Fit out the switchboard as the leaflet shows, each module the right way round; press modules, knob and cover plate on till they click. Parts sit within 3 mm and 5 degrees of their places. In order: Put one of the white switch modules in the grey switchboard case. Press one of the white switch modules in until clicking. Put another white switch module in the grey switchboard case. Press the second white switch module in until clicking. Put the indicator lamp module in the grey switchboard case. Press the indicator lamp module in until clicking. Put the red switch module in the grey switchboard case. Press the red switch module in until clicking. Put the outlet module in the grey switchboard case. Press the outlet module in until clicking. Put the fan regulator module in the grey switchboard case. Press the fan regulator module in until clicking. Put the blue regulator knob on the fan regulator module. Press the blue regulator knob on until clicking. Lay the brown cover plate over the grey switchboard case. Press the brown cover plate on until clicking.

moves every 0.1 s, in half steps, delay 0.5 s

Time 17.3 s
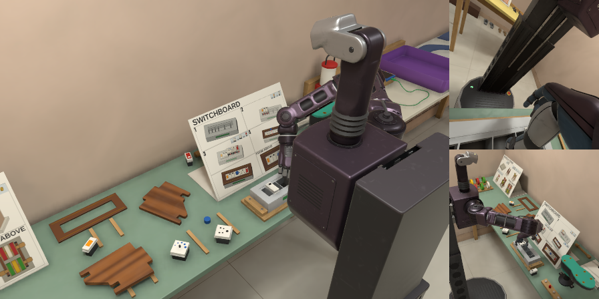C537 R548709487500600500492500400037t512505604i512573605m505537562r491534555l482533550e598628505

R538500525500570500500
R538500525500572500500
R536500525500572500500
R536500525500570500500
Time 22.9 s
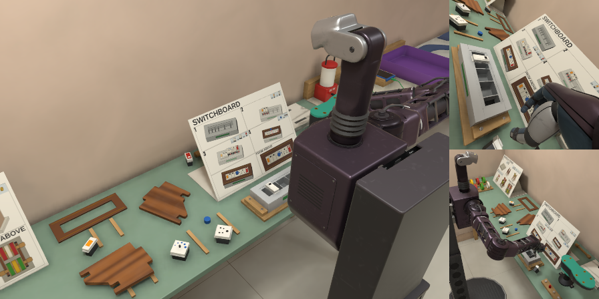C537 R573699515501600500405501532018t512518605i513560605m505537560r492534553l482533548e646629475

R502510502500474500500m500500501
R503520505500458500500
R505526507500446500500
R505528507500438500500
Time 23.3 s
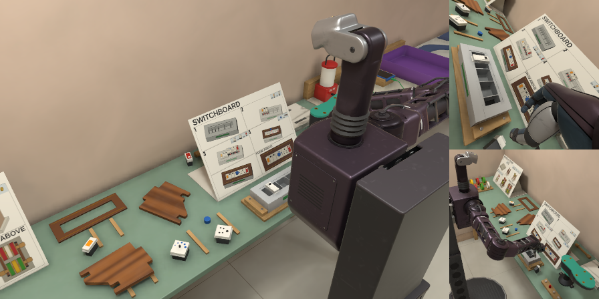C537 R573699515501600500405501532018t512518605i513560605m506537561r492534555l482533550e646629475

R505528507500434500500
R505524509500432500500
R505520509500434500500
R505520507500434500500
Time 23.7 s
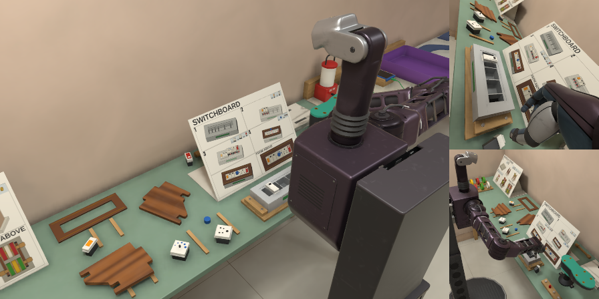C537 R574702516501600500401501515019t512518605i513561606m506537562r492534555l482533550e644630477

R505526507500438500500
R505536505500448500500
R504542503500460500500e454518529
R502534502502478500500
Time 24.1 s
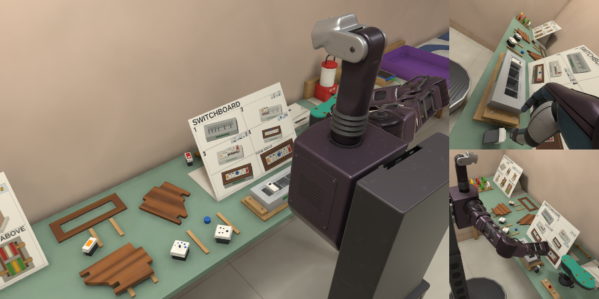C537 R575707518500600500405500469019t512518605i513562606m506537562r492534555l482533550e636633485

R500520500502492498500
hold
hold
R498498500500500500500
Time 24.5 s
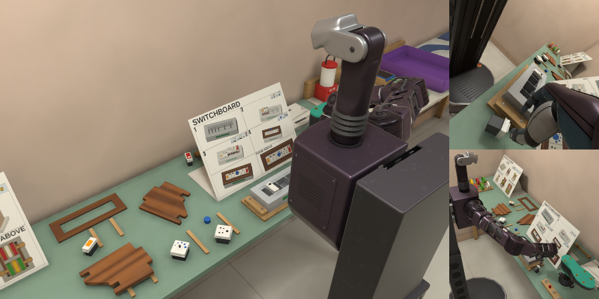C537 R577713519499600500427499432019t512518605i513562606m506537562r492534555l482533550e627637493

hold
hold
R498510500498506500500
R498520502498510498500
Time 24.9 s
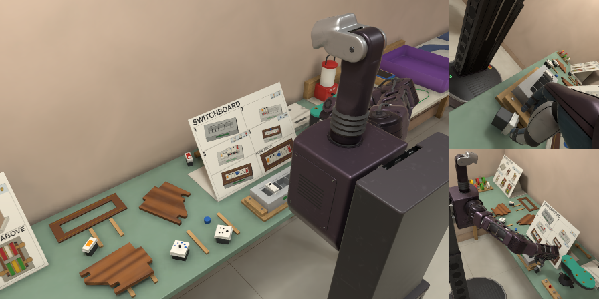C537 R577719520500600500434500425019t512518605i513562606m506537562r492534555l482533550e622639495

R498528502498508498500
R498530500
R498520498
R498508498
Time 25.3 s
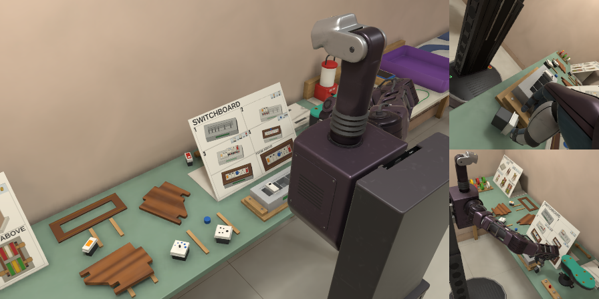C537 R577719520500600500434500425019t512518605i513562606m506537562r492534555l482533550e622639495

hold
Rt500506500i500494500
hold
Rt500506500i500494500
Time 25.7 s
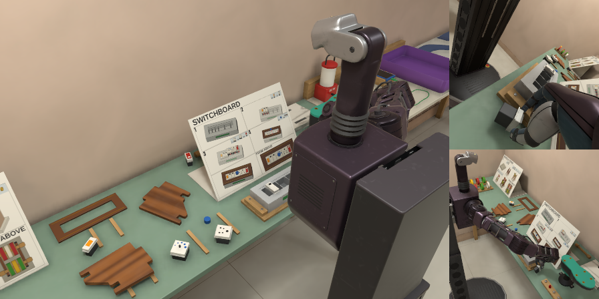C537 R577724520501600498431499428019t512518605i513562606m506537562r492534555l482533550e620642496

Rt500505500i500494500
Rt500503499i500496499
Rt501507498i501492498m500500498r500500499l500500499
Rt501512496i502488496m500500497r500500497l500500498
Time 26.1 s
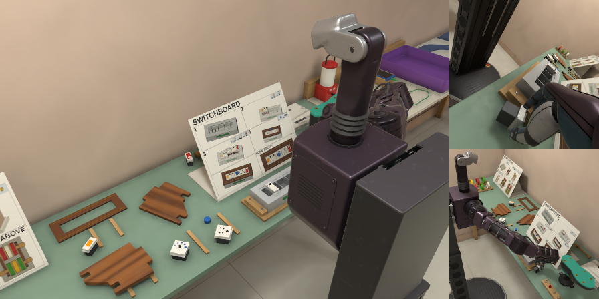C537 R576725520501600498431499428017t512519605i513561606m506537562r492534555l482533550e619642496

Rl501500498
Rt501513496i502487496m500500497l501500498
Rt501512497r500500498l501500498
Rm500500497r500500498
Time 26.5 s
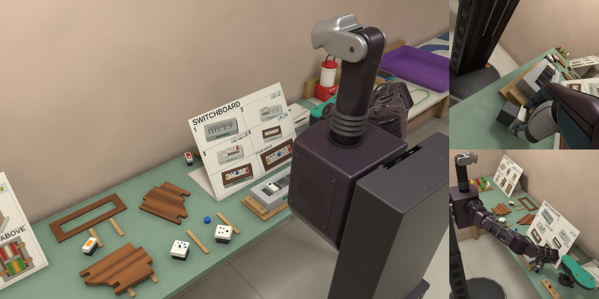C537 R576725520501600498431499428010t512523605i512555606m506537562r492534555l482533550e619642496

hold
Rm500500497r500500498l500500498
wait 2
R501498496m500500498r500501498l500501498
hold
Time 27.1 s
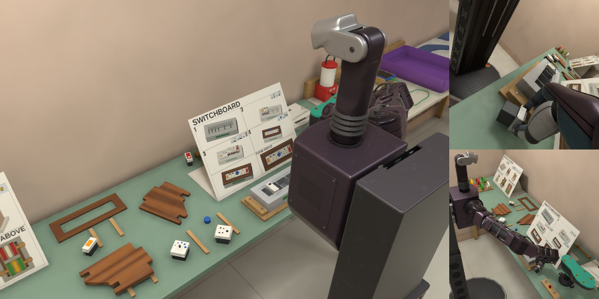C537 R576725520501600498431499428009t513524604i513554605m506537558r492534551l483533547e619642496

hold
R498498498
Rm500501499r499501499l500501499
hold
R500492498502500502500t501510497i502490497
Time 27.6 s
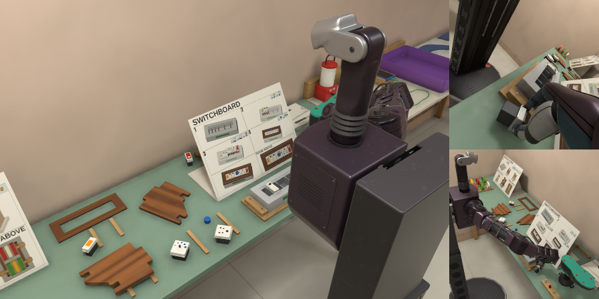C537 R577725520501600498431499428009t513524604i513554605m506537555r492534549l482533544e620642496

R502482498507500507500t500509498i501492498r500501500
R510476500517498517500t500507498i501493498m500500501l500500501
R518472501531496532500r500500501
R524480502539494541500t501506499i501494499m500499502
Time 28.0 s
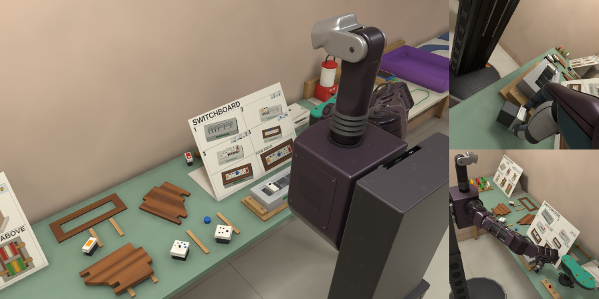C537 R577725520501600498431499428009t513524604i513554605m506538553r492535547l482534543e620642496

R528494503543494546500r500499501l500500501
R524506502537496541500m500499502r500500501l501499501
R516512503526498527500r500500502
R508510503516498515500t500505499l501499501
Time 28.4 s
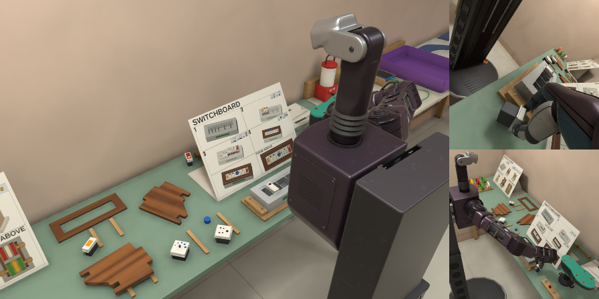C537 R578722521492599507431499427010t512524604i513554605m506538553r492536547l482535543e624640494

Rm500500501l500500501
hold
hold
R498504498i500495499m500500501
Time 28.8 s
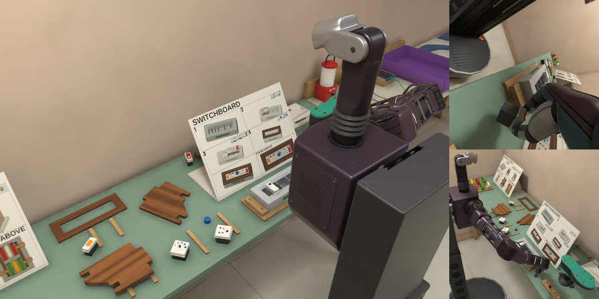C537 R582720522463587532434499425009t513524605i513555606m506537555r492535549l482534544e636638485

R498508498r500499501
R498508498
R498504498498500500500i501494498l500500501
R501502496493500493500
R503500494487500483500
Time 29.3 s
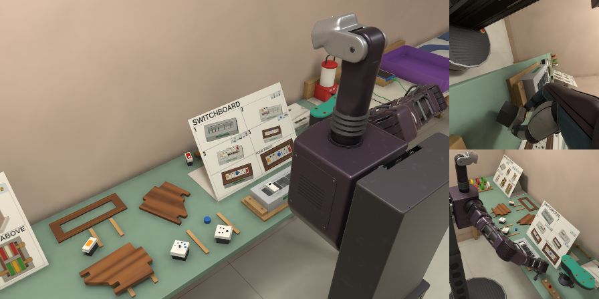C537 R583721523459584535434500424009t512524605i513554606m506537556r492535550l482534545e637638484

R503500492483500479500
R503500492481500478500
R505500495483500481500
R505500495483500481500
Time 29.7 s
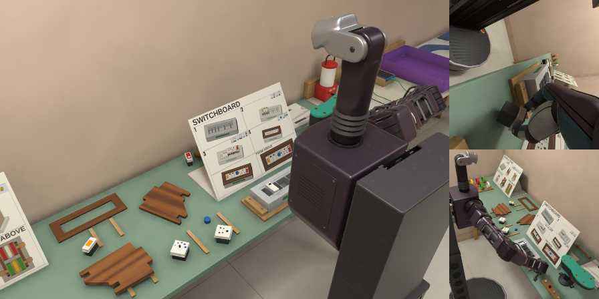C537 R583723523459584535434500424009t512524605i512555606m506537557r492535551l482534545e636639484

R503502494483500481500
R503502494483500481500
R503502494483500481500
R503504494483500479500
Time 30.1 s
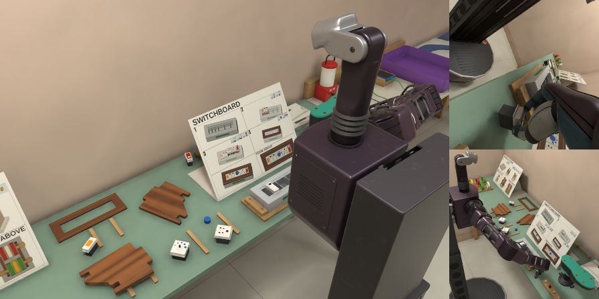C537 R584723521471592525434500424009t512523605i513554605m506537557r492534551l482534546e635639486

R503504494481500478500
R503504494483500481500t501505499i500496500
R501502496490500488500
R500498498t501504499i500497499
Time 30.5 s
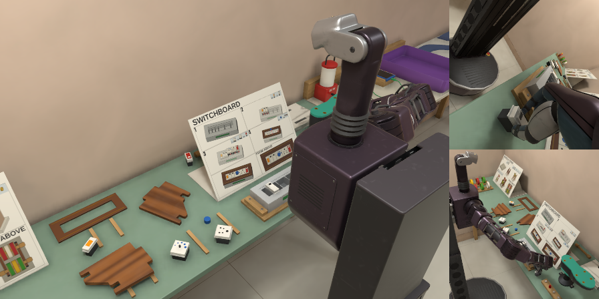C537 R586724520484598514434500425009t512523605i513554605m506537557r492534551l482534546e632640488

Rt500501500i500498499
Rt500499500i500500499
Rt500497500i500502500
Rt500495500i500504500
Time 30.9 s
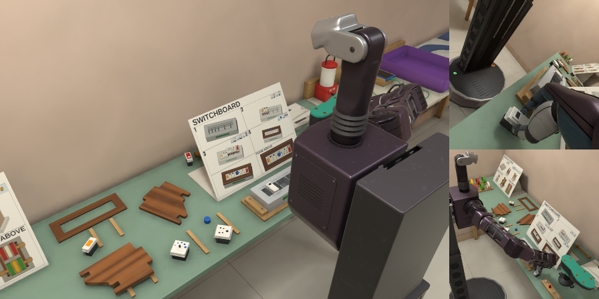C537 R587724519496600503434500425008t512524605i513553605m506537557r492534551l482534546e627642492

Rt500494500i500506500m500500502r500500502l500500501
R498498498t500496500m500499503
Rm499500504l500500501
Rt501500500m499500503r500500502l500500501
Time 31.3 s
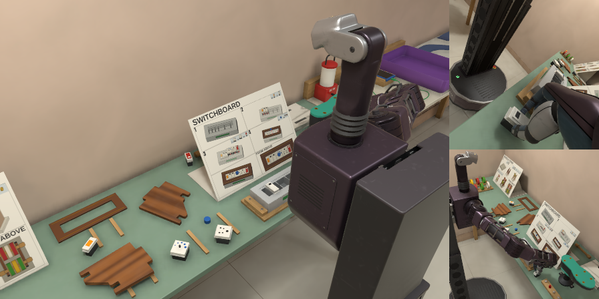C537 R587724519500600500434500425010t512523605i512555606m506537557r492534551l482534546e626642492

Rm500501503l500500501
Rl500500501
Rm500500501r500499501l501499502
Rl501500501
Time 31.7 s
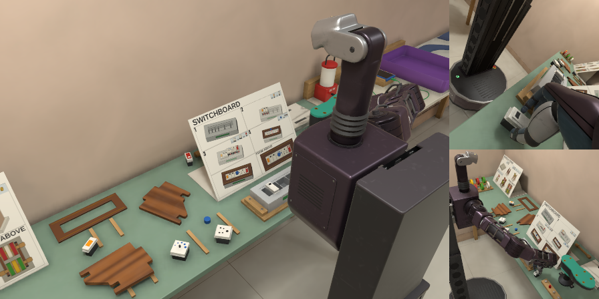C537 R587724519500600500434500425019t512517605i512560605m506536558r492534552l481534547e626642492

Rr500500501l501500501
Rl500500501
R498498498t500495500i500505500
R498488498t500488500i500512500
R498474498500502500500
R498452498500510500500
R500438498500522500500
R500440500500540500500
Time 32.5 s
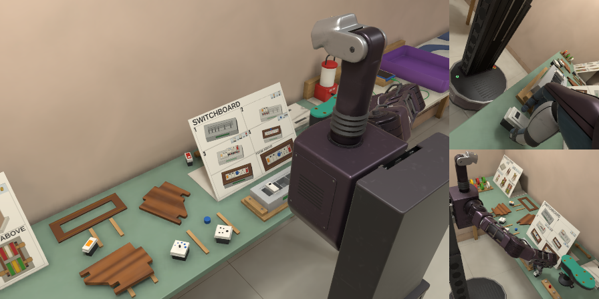C537 R587724519500600500434500425019t513517605i513562605m505536562r492534555l482534550e626642492

R498452500500556500500
R498470500500566500500
R498488498500570500500
R498496498500572502500
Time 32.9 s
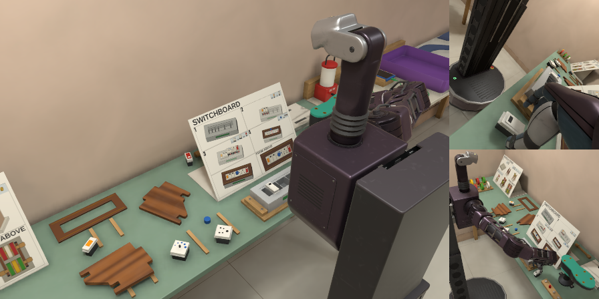C537 R587717519500600500431500428036t513506605i512573605m505536562r492534556l482533550e629639491

R498498498500574502500
R498500498500574500500
R498502500500572500500
R498506500500564500500
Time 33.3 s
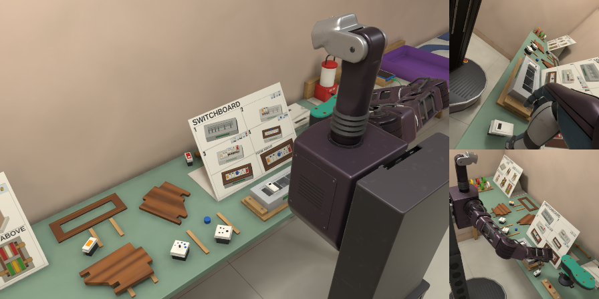C537 R587709519501600500408501462037t513505605i513574605m505536562r492534556l482533550e638633484

R496512499500556500500
R496518499500552500500
R496528499500544500500
R496538497500536500500
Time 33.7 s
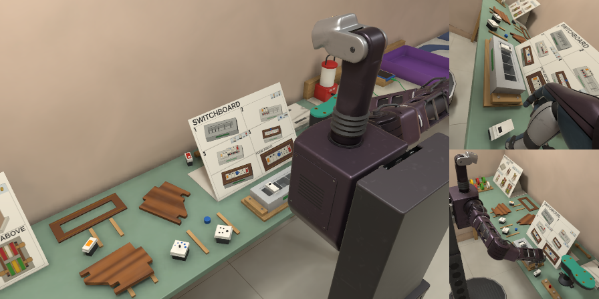C537 R587709519500600500401500514037t513505605i513574605m505536562r492534556l482533550e645629476

R496538497502528500500
R496530499502518500500
R496520499500510500500
R500508500500504500500
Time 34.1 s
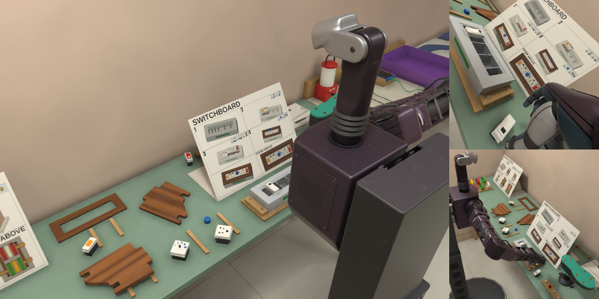C537 R587712519500600500414501551037t513505605i513574605m505536562r492534556l482533550e647628474

R500502500
hold
hold
R500516500
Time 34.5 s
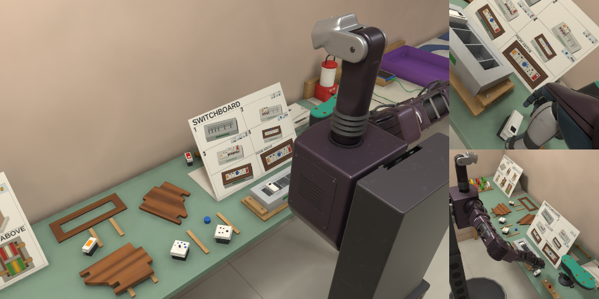C537 R587719519500600500424500565037t513505605i513574605m505536562r492534556l482533550e645630476

R500530500t500505500i500494500
R500524500t500511500i500488500
Ri500488500
Rt500509500i500495500
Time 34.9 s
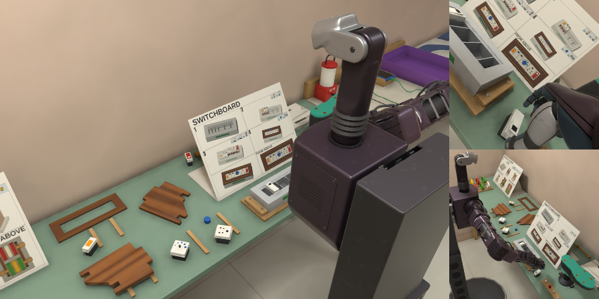C537 R587720519500600500425500566037t513505605i513574605m505536562r492534556l482533550e645631476

Rt500500499
Rt500505499i501492499m500500498r500500498l501500499
Rt501509499i502487498m500500497l501500498
Rt501511499r500500497
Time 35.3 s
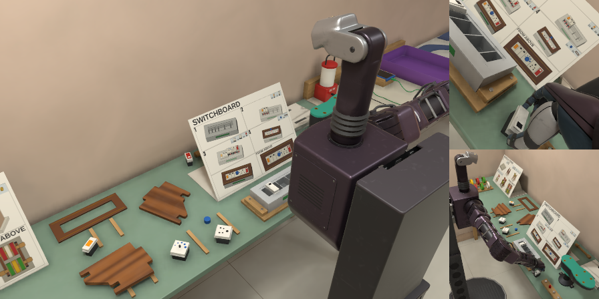C537 R587724519500600500425500566028t513511605i512566605m505536562r492534556l482533550e643633478

Rt501514498i501487498m500500497l500500498
Rr500500498l500500498
Rm500500497r500500498
Rr500500498l500500498
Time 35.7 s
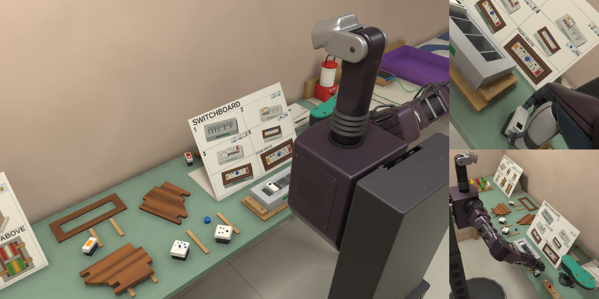C537 R587724519500600500425500566027t512511605i512565605m505536561r492534555l482533550e643633478

hold
R498498498m500500498r500500498l500501498
R498488500500502500500
R498474500
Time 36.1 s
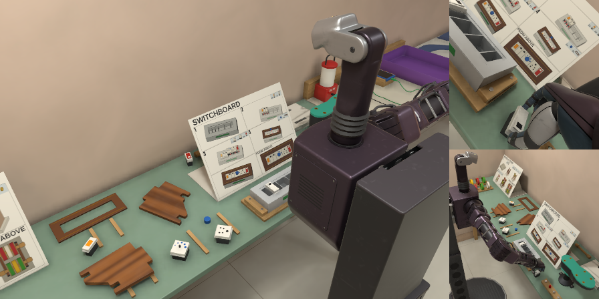C537 R587724519500600500425500566026t513512604i512564605m505536558r492534552l482533547e643633478

R494454497500494500500m500501498r500501498l500501498
R491436494502486498500
R482430487500472498500
R473430481500458500500e513482482
R463434477498444502500r499501499e508492491
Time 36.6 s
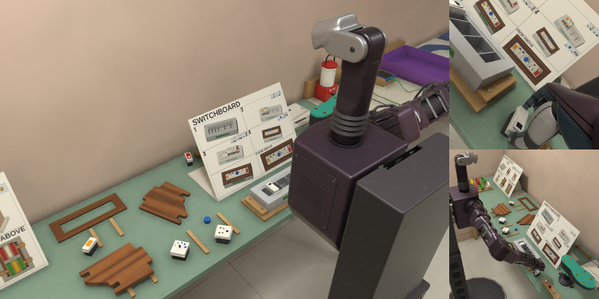C537 R587723519500600500425500566026t513512604i512564605m505536555r492534549l482534545e644632478

R457438476500434502500e500500502
R452452473500428502500e489508518
R450472471500424500500
R452488471498426500500
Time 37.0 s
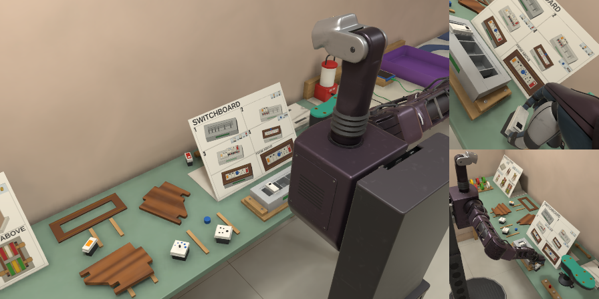C537 R586712518501600501419500559026t513512604i512564605m505537553r492535548l482535543e647627473

R454496474498426500500
R456500474500426500500
R454500474500426500500
R454500474500428500500
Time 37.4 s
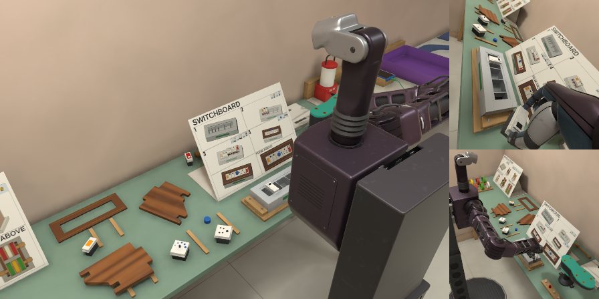C537 R578699513500600501402500518026t513512604i512564605m505537553r491535547l482535543e647627473

R456500474500428500500e441520548
R456500472500428500500e435516547
R454498472500428500500e429516546
R454500472500428500500e425510544
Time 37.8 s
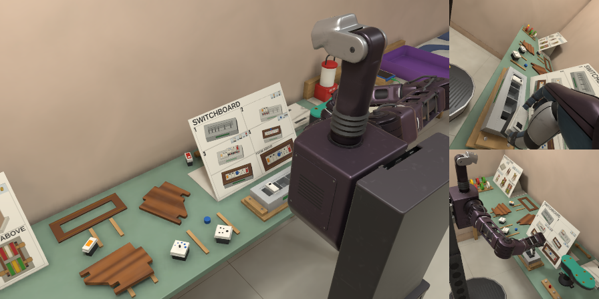C537 R569698508500600500406500465026t513512604i512564605m505537553r491535547l482535543e640632482

R454500472500428498500e417496544
R456498474500428498500e413478542
R456498472500428500500e406464538
R456500472500428500500e397458533
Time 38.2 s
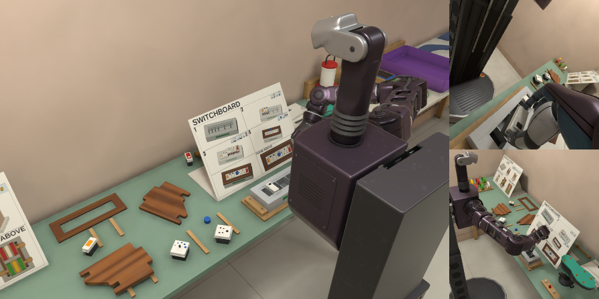C537 R560698502499600500437499422026t513512604i512564605m505537553r491535547l482535543e628636492

R456504472500428500500e390454525
R456516472500430500500
R460530475500434500500
R469536478500448500500
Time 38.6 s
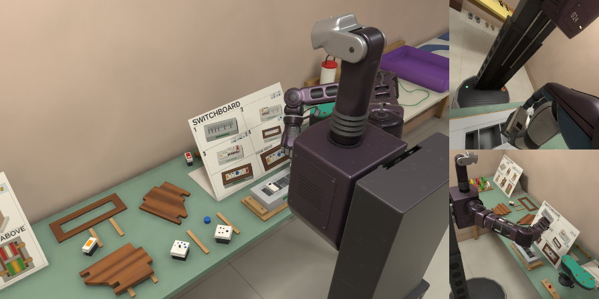C537 R549698496500600499491499400026t513512604i512564605m505537553r491535547l482535543e611636501

R480532486502466500500
R490520490502482500500
R497508493
hold
